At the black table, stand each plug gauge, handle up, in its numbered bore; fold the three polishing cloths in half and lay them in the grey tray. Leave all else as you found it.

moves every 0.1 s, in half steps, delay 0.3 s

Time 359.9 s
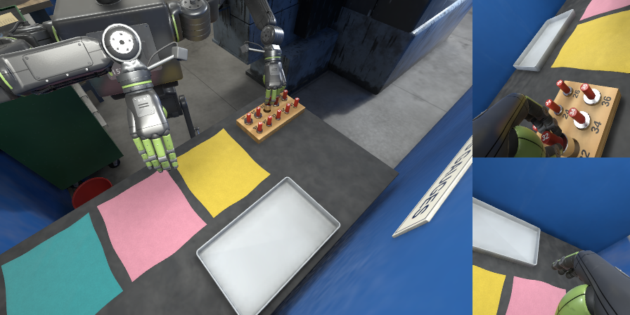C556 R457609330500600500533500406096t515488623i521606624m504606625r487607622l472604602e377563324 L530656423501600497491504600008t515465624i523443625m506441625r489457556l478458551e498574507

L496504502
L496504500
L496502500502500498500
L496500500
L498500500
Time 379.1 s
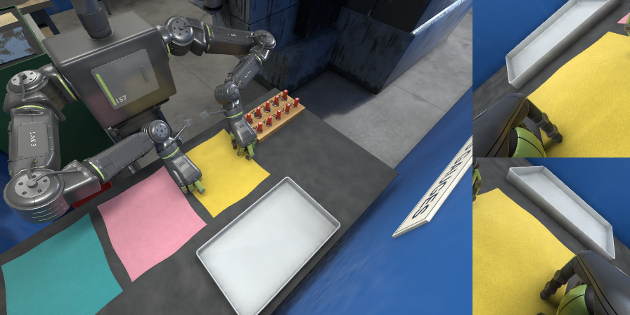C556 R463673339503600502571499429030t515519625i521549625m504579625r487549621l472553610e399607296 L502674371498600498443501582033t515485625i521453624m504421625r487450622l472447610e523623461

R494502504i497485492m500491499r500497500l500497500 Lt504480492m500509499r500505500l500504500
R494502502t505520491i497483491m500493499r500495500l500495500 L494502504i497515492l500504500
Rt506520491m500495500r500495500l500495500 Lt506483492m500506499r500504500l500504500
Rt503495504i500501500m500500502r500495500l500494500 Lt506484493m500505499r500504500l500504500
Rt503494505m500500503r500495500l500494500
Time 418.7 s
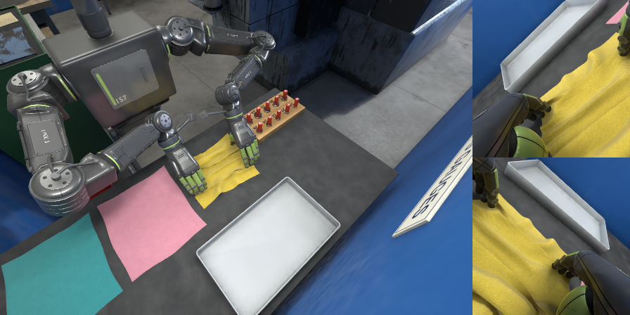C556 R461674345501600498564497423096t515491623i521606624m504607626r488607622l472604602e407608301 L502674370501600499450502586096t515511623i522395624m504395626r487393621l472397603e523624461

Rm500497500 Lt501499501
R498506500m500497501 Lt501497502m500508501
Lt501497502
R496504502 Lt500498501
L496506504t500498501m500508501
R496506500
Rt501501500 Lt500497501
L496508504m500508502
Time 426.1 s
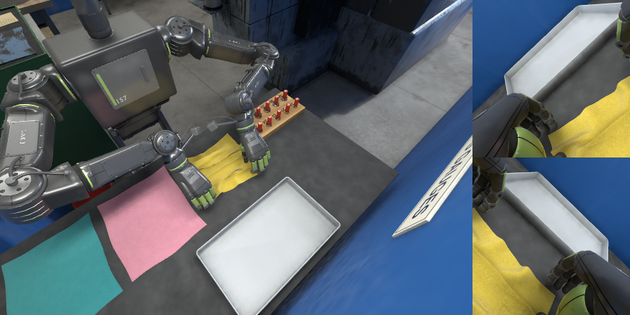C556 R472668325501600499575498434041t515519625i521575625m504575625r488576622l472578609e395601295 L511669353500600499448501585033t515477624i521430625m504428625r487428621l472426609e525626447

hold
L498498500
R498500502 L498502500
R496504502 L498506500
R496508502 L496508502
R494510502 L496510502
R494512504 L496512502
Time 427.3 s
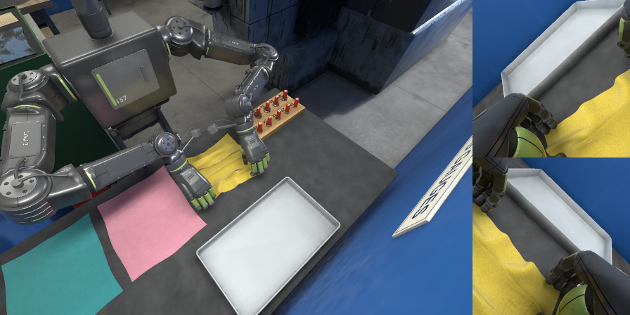C556 R471672326501600499575498433041t515519625i521575625m504575625r488576622l472578609e395604295 L511672353500600499448501585035t515478625i521428625m504429625r487428621l472426609e524628447

R498498500
hold
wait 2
R498502500 L498500502
R498504500 L498504500
R498506500 L498506500
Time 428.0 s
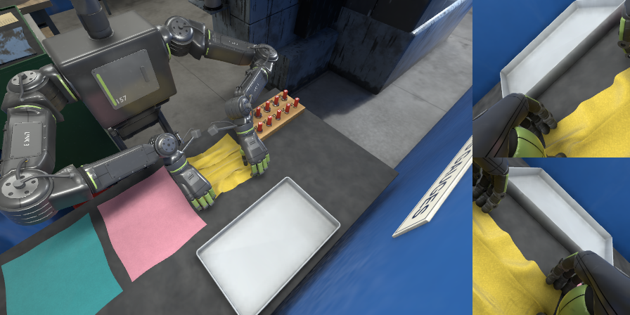C556 R471673326501600499575498433041t515519625i521575625m504575625r488576622l472578609e395604295 L511673353500600499448501585035t515478625i521428625m504429625r487428621l472426609e524628447

R498506500 L498508500
R496508500
L498508502t500499499
Rt500499500
Lt500499500
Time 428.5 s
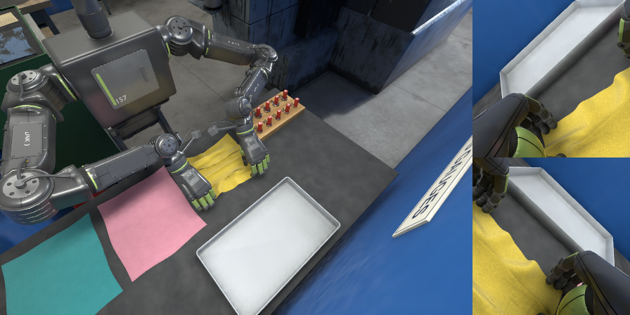C556 R471673326502600499575498434041t515519624i521575625m504575625r488576622l472578609e396605295 L511674353500600499448501585035t515479625i521428625m504429625r487428621l472426609e524628447

Lr500504500l500504500
Lt501495500i500502500m500501500r500506500l500505500
Rt501499500 Lt501490498i500505499m500502499
Lt501489498i500505499m500503499l501503500
Rt500504500i500495500m500495500r500495500l500495500 Lt501489498i500504499
Lt502484497i500505499m500503500r500501500
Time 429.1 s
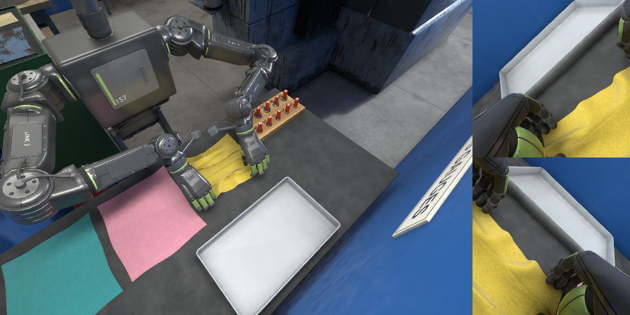C556 R471673326502600499575498433041t515519624i521575625m504575625r488576622l472578609e396605295 L511674353500600499448501585035t515478624i521429625m504429625r487431622l472429609e524628447

Ri500495500r500495500l500495500 Lt502484497m500503500l500501500
Rt500504500i500495500m500495500r500495500l500495500 Lt502485497i500504500m500504500r500502500l500502500
Ri500494500m500495500r500495500l500495500 L500506500t501492498i500504500m500504500r500503500l500503500
R496506500t501500500i500494500m500495500r500495500l500495500 L498506502t500495499i500504500m500504500r500504500l500504500
Ri500493499m500495500r500495500l500495500 Li500504499m500504500r500504500l500504500
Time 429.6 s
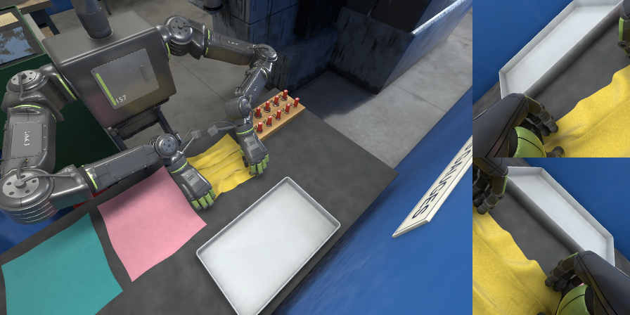C556 R471673327502600499575498434037t515519624i521571626m504571625r488571622l472573609e396605295 L511674354500600499448501585016t516466622i521436624m504433624r487434621l473432609e524629447

Rt500501500i500497499m500495500r500495500l500495500 L496508504t500497499i500504499m500504500r500504500l500503500
Rm500495500r500495500l500495500 Lt500497499i500504499l500503500
Rm500495500r500495500l500495500 Lm500504500r500502500
Rm500495500r500495500l500495500 Li500504500
Rm500494500r500495500l501494500 L496510506t500497499m500505499r500501500l500501500
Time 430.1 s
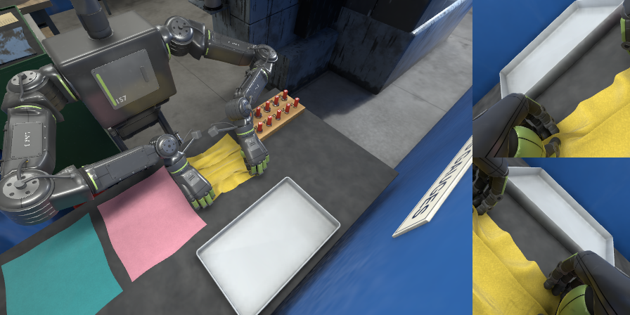C556 R472673326502600499575498433032t515518624i521565625m504564625r488563622l472565609e396605295 L511675353501600498448502585004t517457620i521441623m504437624r487439621l473437609e524629447

R494506502t500507500i500499500m500498499r500500499l501500500 Lt500496499i500504499r500501500l500501500
Rt501514498i500495499m500496498r500501500l500501500 L496510506m500505499r500502500l500502500
Rt502520496i499491498m500494497r500501500l500501500 Lt500495499i500504499
Rt502521495i499491497r500499500l500499500
Ri500493498m500496499r500498500l500498500 Lm500506499r500501500
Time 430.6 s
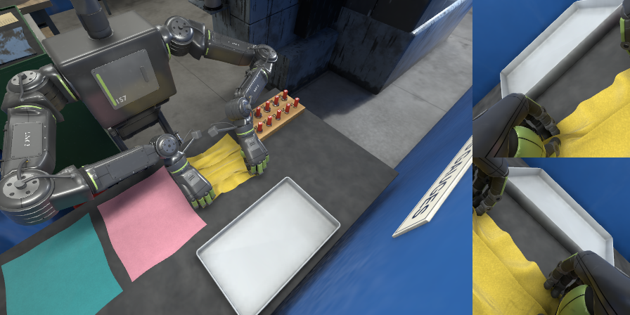C556 R472673326502600498575497434030t515518625i521566625m504561626r488556622l473558609e396605295 L511674353501600498448503585002t516458620i521443624m504438624r487442621l472440609e524629447

Rt501510498m500497500r500497500l500498500 Lt500494498i500505498l500501500
R498504500i500497500m500497500l500498500 Lm500506499r500501500
Rt500508498i500496500m501496500r500497500l500497500 L496508506
Rt501509498i500496500l500497500
R498506500t501510497i500495499m500496499r500497500l500497500 L496510506
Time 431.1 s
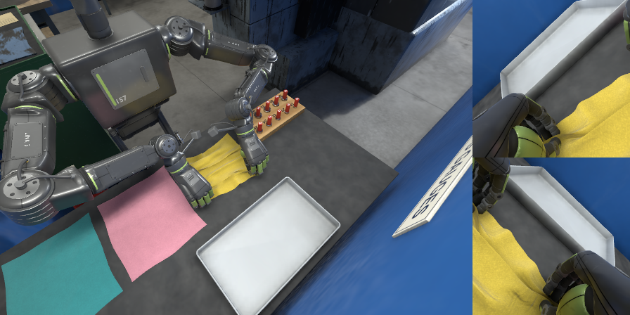C556 R471674326501600499575498434005t516535622i521556623m504555623r488556622l472558609e396605295 L511674353501600498448503585002t516458621i521443624m504438624r487444621l472442609e524629447

Ri499495499m500495499r500497500l500497500
Rt500511497i499495499
Rt501511497r500498500l500498500
Rt501512497i500494499m500495499r500498500
Rt501513496i500494498r500498500l500498500
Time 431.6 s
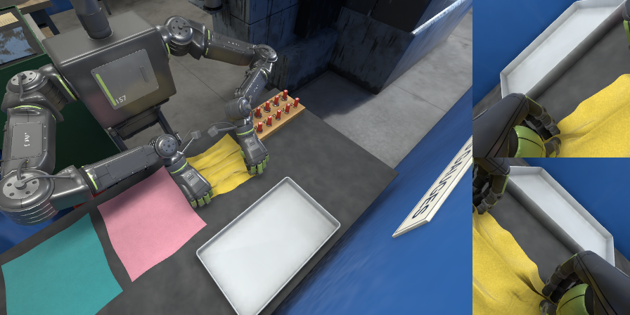C556 R471674326502600499575498434002t516536622i521554624m504552624r488551622l472553609e396605295 L511674353501600498448503585002t516457621i521443624m504438625r487444621l472442609e524629447

R498506500m500494499r500498500
R496506502t501514496i500493498r500498500l501498500
R496506502
R496506502t501514496m501494498
R496506502t501515495i499492497
Rm501494497 L496508506
hold
L496510506
Rm500494497
R496506502
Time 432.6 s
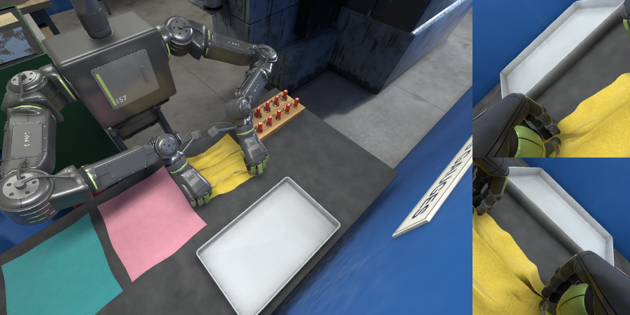C556 R471673326502600498575498434000t516536624i520552625m504550625r488547622l473549609e396605295 L511674353501600498448502585002t516457621i521443624m504438625r487444621l472442609e524629447

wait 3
R496504502 L496506506
R496502502 L496504506
R496498502t501515495 L496502506
R496494502 L496496506
R496488502i500491497 L496490504i499506499r500501500l500501500
R496484502 L498484500t500494498m500503500
R496482500t501514495m501495498 L498482500t500493498m500503500
R498482498t501515495 L498482500i500506498r500501500l500501500
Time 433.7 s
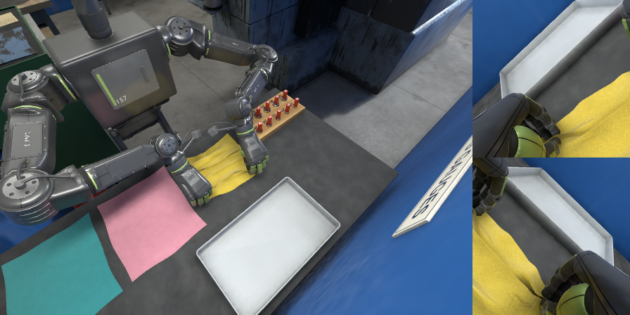C556 R471673326502600499575498433000t516537623i520553625m504548625r488547622l473549609e396604295 L511674353500600499448501585000t516457621i521443624m504442624r487444621l472442609e524629447

R498482500m501494498 L498482500t501491497i500507498m500503499r500502500l500502500
R498484500 L498482500m500503499
R498486500i499491496 L498484500i499508497r500502500
R498488500 L498488500m500503499l500501500
R498490500 L498492500t500491496r500501500
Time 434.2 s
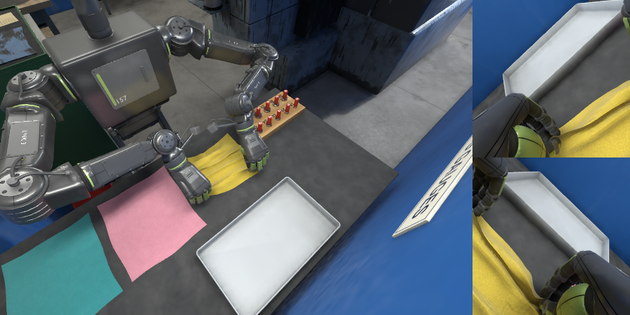C556 R471669326501600499575498433000t516538624i521552625m505548625r488547622l473549609e395602295 L511670353500600499448501585000t516457622i521443625m504444624r487446622l472444609e525627447

Ri499491497 L498494500
hold
hold
Rt501516494
R496498502i499491496
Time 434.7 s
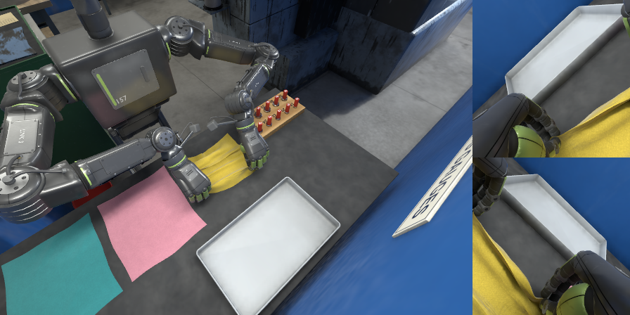C556 R471666326501600499575498433000t516538624i521551625m505548626r488547622l473549609e395600295 L511668353500600499448501585000t516457622i520443625m504446624r487448622l472446609e525626446

hold
R498494500 L496492502
R498488498 L496488502
R498480498 L498480502
R498472498 L496472502
R496464498 L496464502
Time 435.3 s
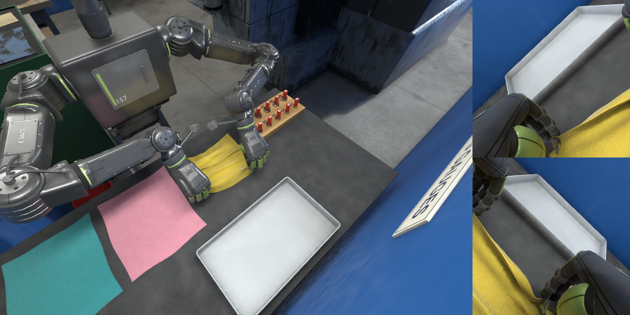C556 R471666326501600499575498433000t516538624i521551625m505547626r488547622l473549609e395600295 L511667353500600499448501585000t516457622i520443625m504446624r487448621l472446609e525626446

R498458496 L496458502
R498450494 L496448500
R498444492498500498500 L494442500498500498500
R498440492496500496500 L494440500496500496500
R500440492494502494500 L496440500494498496500
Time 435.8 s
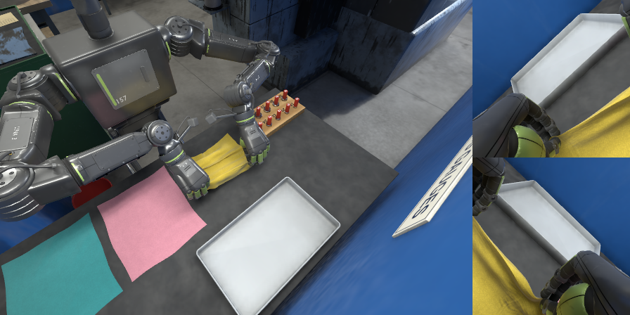C556 R471658326502600499575498434000t516538624i521551625m505547626r488547622l473549609e394595294 L510660354500600499448501585000t516457622i520443625m504446624r487448621l472446609e526623446

R500440492494502494500 L498440498492498496500
R500442490494502494500 L498440496492498494500e506476490
R500444486494500492500 L498440492492498494500e506472486
R502444486494500492500 L500440490492500496500e504478486
R502442484494502494500 L500440488492500496500
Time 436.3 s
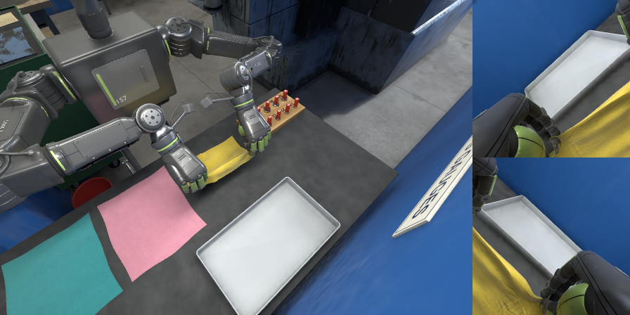C556 R472643323505600495574493433000t516538624i521551625m505547626r488547622l473549609e391587295 L510644353503600494447506585000t516457622i520443625m504446624r487448621l472446609e527618443

R502444484494502494500 L502442488492498494500
R505442482492502492500 L502442486492498494500
R505444480492500494500 L502444484492498494500
R505446480494500494500 L505444482492498494500
R505446480494502492500 L507444482492498494500
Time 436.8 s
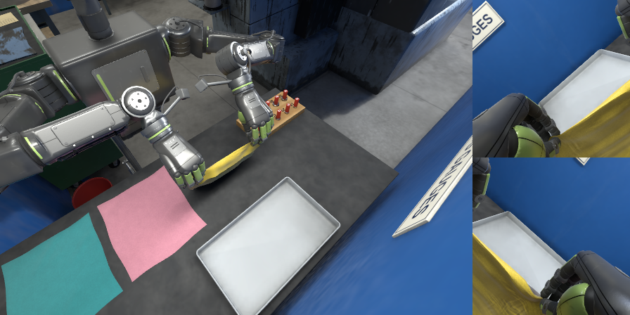C556 R473627319512599489572484433000t516538624i521551625m505547626r488547622l473549609e387580295 L511628350509599487447516583000t516457622i520444625m504446624r487448621l472446609e529612439

R505448478494502492500 L505446482492500496500
R507448478494500494500 L505448482492500496500
R505454482494500494500 L504454484492498496500
R502460484494502496500 L504458486494498496500
R502468488496502496500 L502466488496498496500
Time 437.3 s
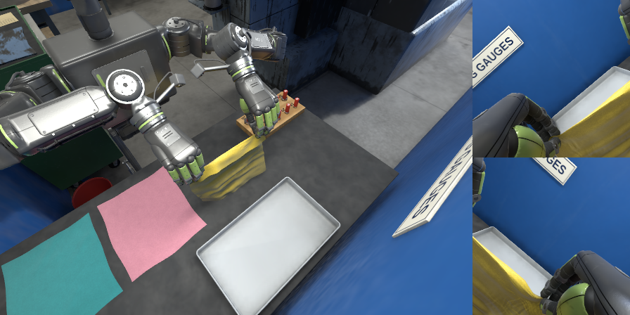C556 R476613313518597483570475433000t516538624i521551625m505547626r488547622l473549609e384574296 L513613345514597480447524581000t516457622i520444625m504446624r487448621l472446609e529607433

R502476490498500496500 L500474492496500496500
R500482494 L500484496496500498500
R498488496498500498500 L500488498
hold
L498496500
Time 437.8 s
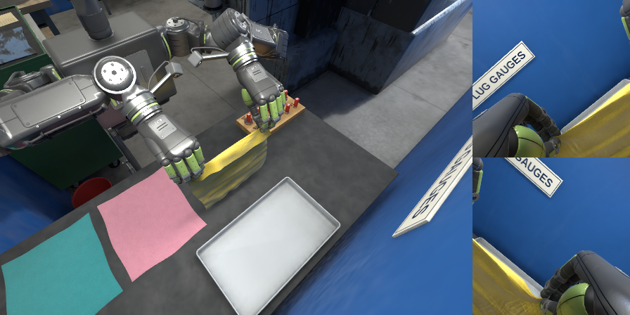C556 R478603309522595480569470434000t516538624i521551625m505547626r488547622l473549609e383571297 L515603341517595475447530579000t516457622i520444625m504446624r487448621l472446609e529603428

hold
hold
hold
hold
hold
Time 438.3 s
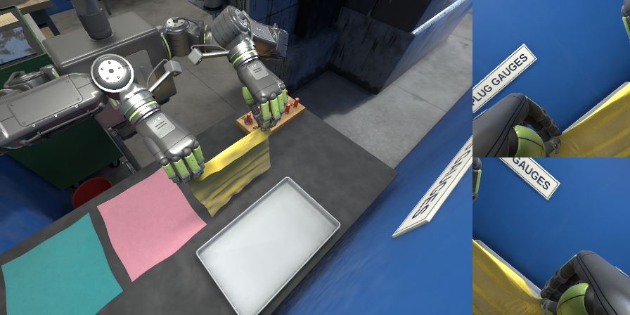C556 R478602308523595479568469434000t516538624i521551625m505547626r488547622l473549609e382571297 L515602340517595474447531579000t516457622i520444625m504446624r487448621l472446609e529603428

hold
hold
hold
hold
hold
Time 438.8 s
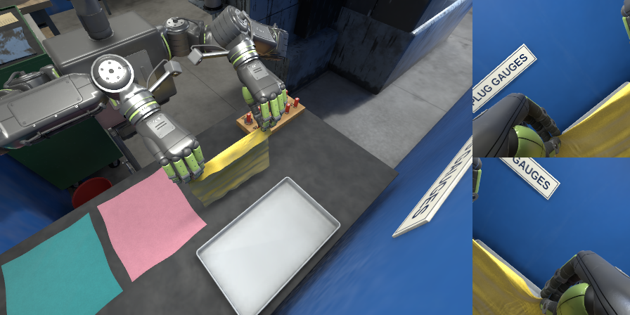C556 R478602308523595479568469434000t516538624i521551625m505547626r488547622l473549609e382571297 L515602340517595474447531579000t516457622i520444625m504446624r487448621l472446609e529603428

hold
hold
hold
hold
hold
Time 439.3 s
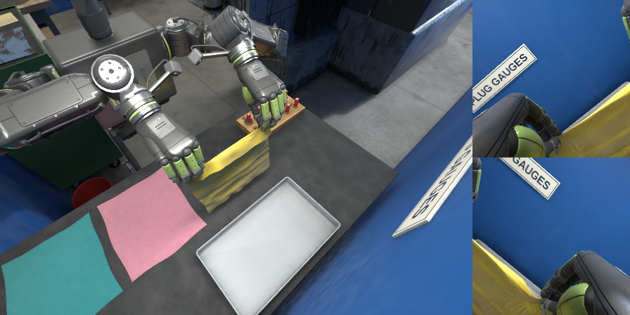C556 R478602308523595479568469434000t516538624i521551625m505547626r488547622l473549609e382571297 L515602340517595474447531579000t516457622i520444625m504446624r487448621l472446609e529603428

hold
hold
hold
hold
hold
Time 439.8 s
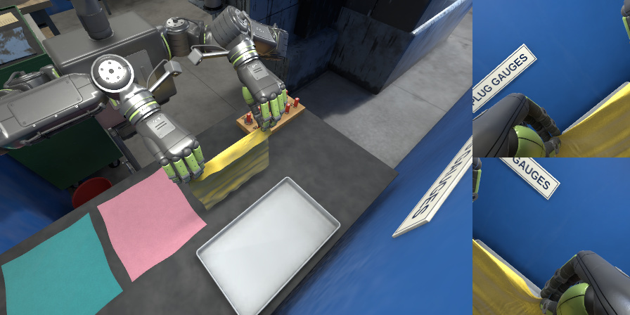C556 R478602308523595479568469434000t516538624i521551625m505547626r488547622l473549609e382571297 L515602340517595474447531579000t516457622i520444625m504446624r487448621l472446609e529603428

hold
hold
hold
hold
hold
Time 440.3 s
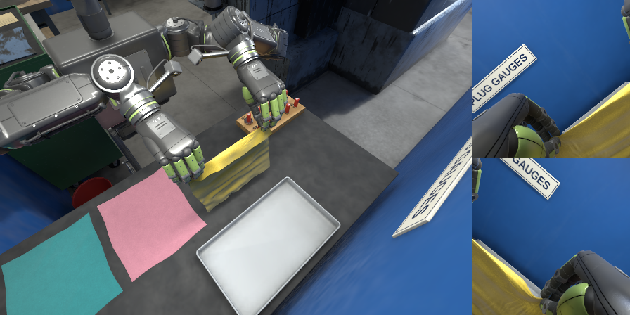C556 R478602308523595479568469434000t516538624i521551625m505547626r488547622l473549609e382571297 L515602340517595474447531579000t516457622i520444625m504446624r487448621l472446609e529603428

hold
hold
R506504498502500502500 L506510498502500500500
R516512494504498504500 L514522494504502502500
R520516495504498504500 L520526493504502502500e502510512
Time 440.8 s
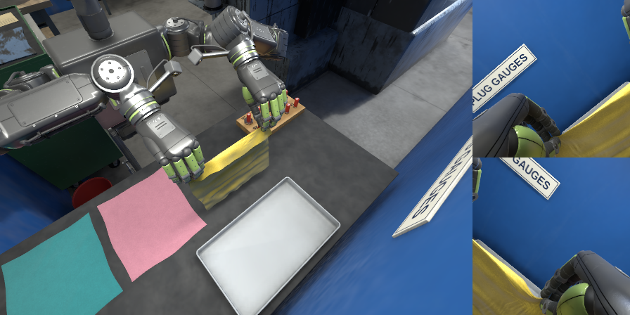C556 R478602308523595479568469434000t516538624i521551625m505547626r488547622l473549609e382571297 L515602340517595474447531579000t516457622i520444625m504446624r487448621l472446609e529603428

R518516495502498504500 L520526495504502502500
R518516495502498504500 L518526495504502502500
R518514493504498502500 L518526495504502504500
R516514492504498502500 L518526495504502502500
R516516494504498504500 L518524495504500502500
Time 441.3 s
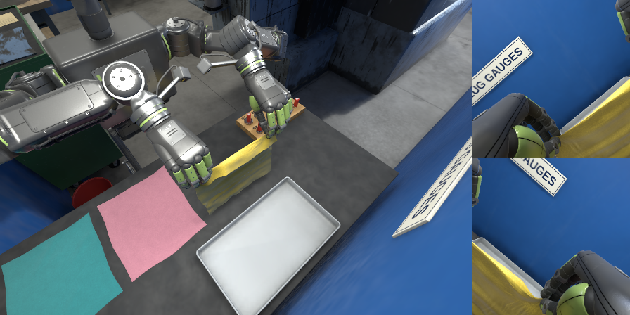C556 R482605307520596482570473434000t516538624i521551625m505547626r488547622l473549609e386573297 L519608339516596477447528580000t516457622i520444625m504446624r487448621l472446609e529605430

R514516496504498504500 L514524496506502502500
R510514498 L510522498504502502500
R502514504502500502500 L502518504504500502500
R494512510504500504500 L496516510504500502500
R486512514504500504500 L490514514504500502500
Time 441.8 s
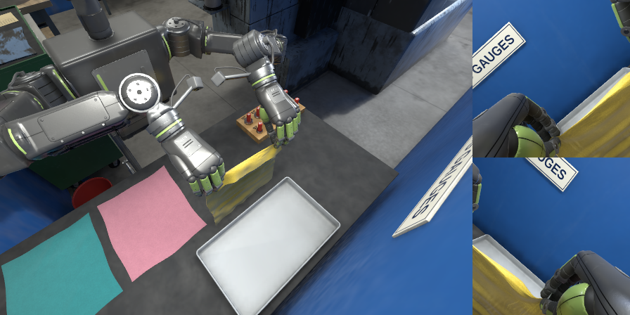C556 R487610305516598486572478435000t516538624i521551625m505547626r488547622l473549609e390575298 L525616337512598481448522582000t516457622i520444625m504446624r487448621l472446609e529608431

R484512516504500502500 L486512516504500502500
R484512516502500502500 L484510518504500502500
R484512516502500504500 L484512518504500502500
R484512516504500504500 L484514518504500502500
R482514517 L484516518504500502500
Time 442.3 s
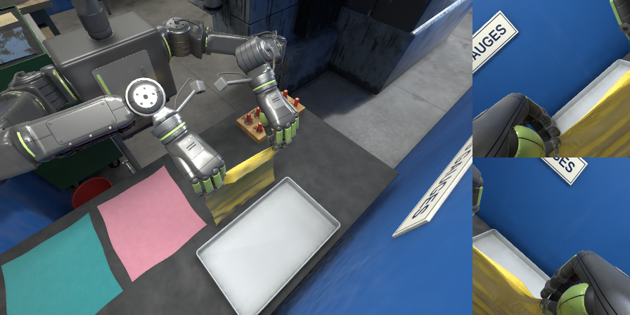C556 R486614308514598489573482434000t516538624i521551625m505547626r488547622l473549609e391577297 L524621340510598485448518583000t516457622i520444625m504446624r487448621l472446609e529610433

R481518519502500502500 L482518517504500502500
R479522519502498504500 L481520519506500502500
R479522519 L481522519506502502500
R479524521504500502500 L479524521504502502500
R479526521 L479526521504502502500
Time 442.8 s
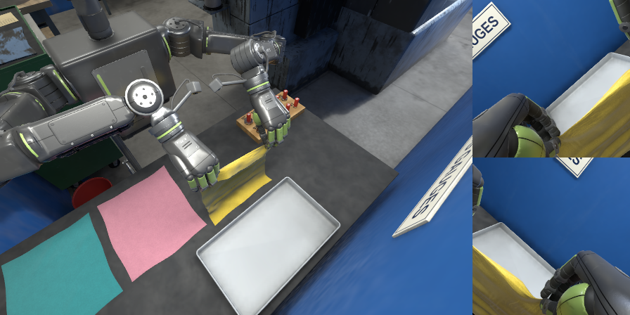C556 R482619313511599491573486434000t516538624i521551625m505547626r488547622l473549609e391578297 L520625345508599488447514584000t516457622i520443625m504446624r487448621l472446609e529611436

R479526521502500502500 L479526521506502504500
R479524521502498502500e498502498 L481524521506502504500
R479524521502498504500 L481524521504502502500
R479524521 L479526521504502502500
R479526521502500502500 L479526521506500502500
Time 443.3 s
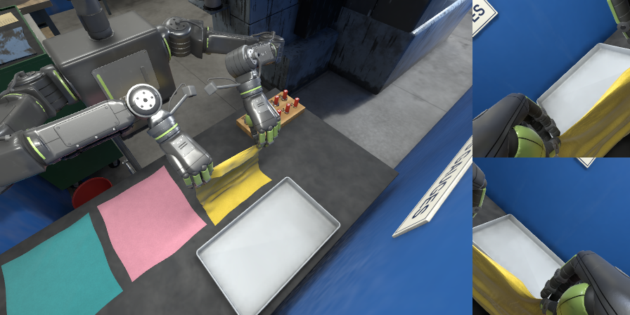C556 R478626319509599493574489434000t516538624i521551625m505547626r488547622l473549609e390580296 L515633351505600493448509585000t516457622i520443625m504446624r487448621l472446609e528614441

R479524519504500502500 L481524519506500502500
R479524519 L481524519504502502500
R479526521502498502500 L479524521504502502500
R479526523502498504500 L481524521506502502500
R479524521 L481526521506502502500e500498516
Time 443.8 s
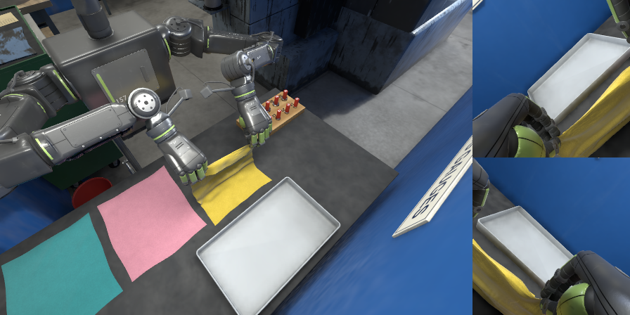C556 R473634325506600495575492434000t516538624i521551625m505547626r488547622l473549609e390582295 L510640356502600497449503586000t516457622i520443625m504446624r487448621l472446609e528616445

R479524519502498502500 L479526519504502502500e498500514
R479526521 L479524519504502502500
R479526521502500502500 L479524521506502504500
R479526521502500502500 L481526521
R479524521502498502500 L481524521504500502500
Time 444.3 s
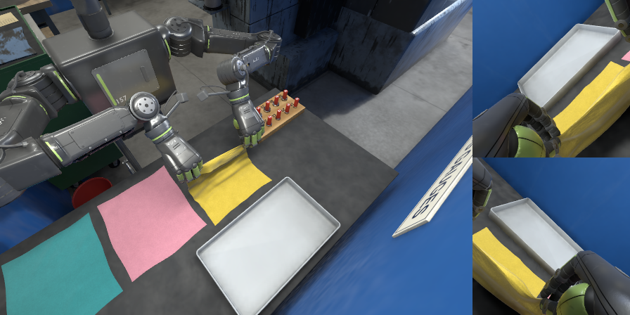C556 R468641330504600497576495435000t516538624i521551625m505547626r488547622l473549609e391585295 L505648362500600501451499587000t516457622i520443625m504446624r487448621l472446609e527617449

R479524521502498502500 L481524521506502502500
R479524521502500504500 L479524521506502502500
R479526521502500504500 L479526519506502502500
R479526521502498502500 L483524520504502502500
R477528521504500502500 L483522520504502502500
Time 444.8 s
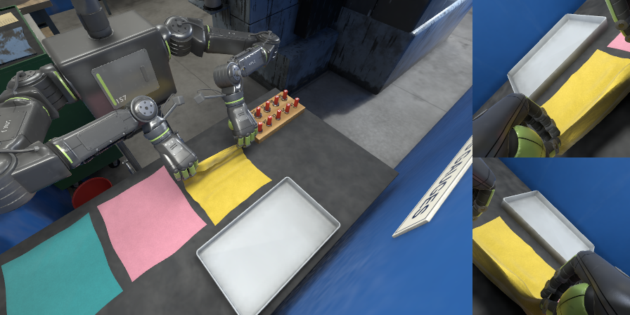C556 R463649336502600499576497436000t516538624i521551625m505547626r488547622l473549609e393589295 L500655368497600506452493588000t516457622i520443625m504446624r487448621l472446609e526619453

R477528523 L484520518506502502500
R475530525502500502500 L484520516506502502500
R477530523502500502500 L484518516506502502500
R477530523502500502500 L486518516506502502500
R477530525502498504500 L486518516504502502500
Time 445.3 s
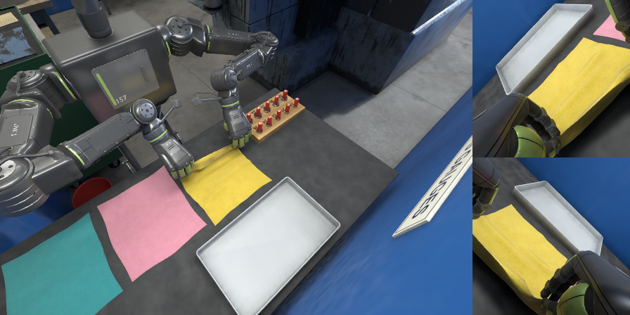C556 R458657342500600501576501436000t516538624i521551625m505548626r488547622l473549609e396594295 L496662373495599511454488588000t516457622i520443625m504446624r487448621l472446609e525621456

R479526523 L486516514504502502500
R481522519502500502500 L488514512504502502500
R486514512 L492508508
R490510506 L494504506502500500500
R494504504
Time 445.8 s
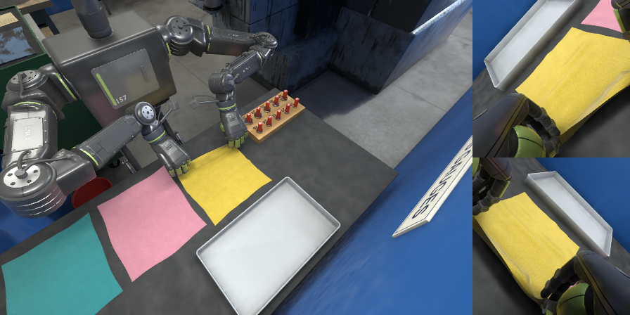C556 R452665349497600503577504436000t516538624i521551625m505548626r488547622l473549609e400600297 L492667378493599515456483588000t516457622i520443625m504446624r487448621l472446609e524622457

hold
L498498500
R496498500
Rt501514495l499500500 Lt501491497m500502500
Rt500506497i500499499m499503499r499508501l498506501 Lt500500499i500501499m500496500r500494501l499494501
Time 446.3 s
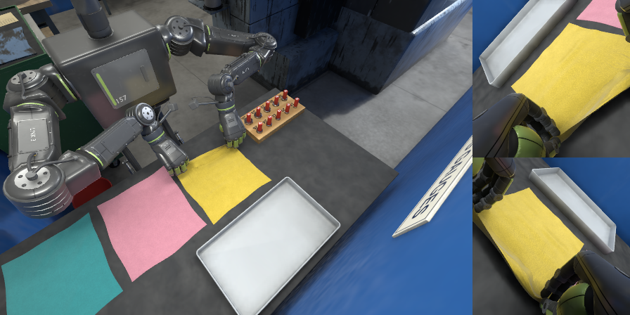C556 R451668351497600503577505436000t516539624i521551625m505548626r488547622l473549609e401602298 L491669379492598517456481588000t516457622i520443625m504446624r487448621l472446609e524623458

Rt499490501i500513501m499517501r499519501l497519502 Lt499516502i501488501m500487501r500485501l499486502
Rt499478501i500522501m499525500r499531502l500528500 Lt499527503i500482501m500482501r500475501l500478500
Rt499476501i500524500m500525500r500521500l501520499 Lt499525503i500480501m500480501r500481499l501481499
Rr501510498 Li500488500r500489499
Rt500494500m500507499r501504498l501506499 Lt500506500r500495499l501494499
hold
Rm500501500r500503500
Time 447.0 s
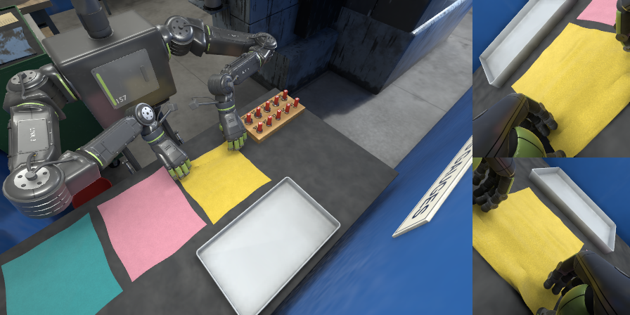C556 R450668351497600503577505436034t515521624i521571626m504571626r486574624l471574610e401602297 L491669379492598517456481588036t515479625i521427626m504428625r487426623l471425610e524623458

hold
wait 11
R498492500 L498494500
R500486498 L498488500498498500500
R502480492500502500500 L500480498496498498500
R506478486 L504476494496496498500
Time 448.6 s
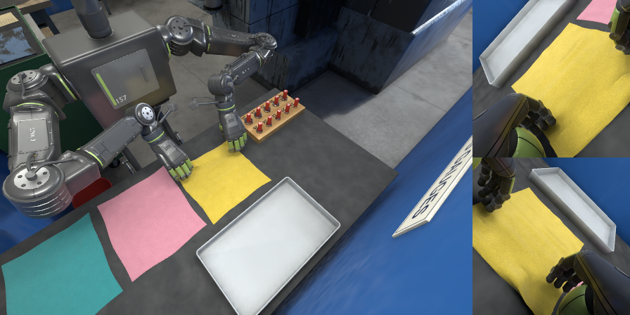C556 R450668351497600503577505436048t515515624i521578625m504578625r487579622l472580609e401602297 L491669379492598517456481588048t515484625i521421626m504421625r487421622l472419609e524623458

R515480476498502498500 L510476484494494496500
R523486469498504496500 L517480476492494496500
R525492463498504498500 L521488473492494496500
R527496459498504498500 L521496471492494496500
R527500461498504496500 L523502471492494496500
